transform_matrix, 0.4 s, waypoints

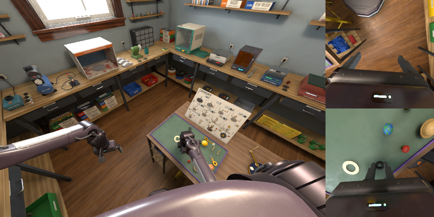R 389 -240 48, 0 0 -100, -98 21 0, 24. L 458 234 139, 0 0 -100, 0 100 0, 110. Base. Camera 132 -19 854, 64 -17 -75, -26 -97 0
right matrix: -0.214 -0.977 -0.003 0.389 -0.977 0.214 0.004 -0.240 -0.003 0.004 -1.000 0.048; gripper: 0.024
left matrix: -1.000 0.001 0.000 0.458 0.001 1.000 -0.001 0.234 0.000 -0.001 -1.000 0.139; gripper: 0.110
base: 0.000 0.000 0.000

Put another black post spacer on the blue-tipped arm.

right matrix: -0.394 -0.919 -0.002 0.353 -0.919 0.394 0.002 -0.366 -0.001 0.003 -1.000 0.104; gripper: 0.000
left matrix: -1.000 0.000 0.000 0.458 0.000 1.000 0.000 0.234 0.000 0.000 -1.000 0.139
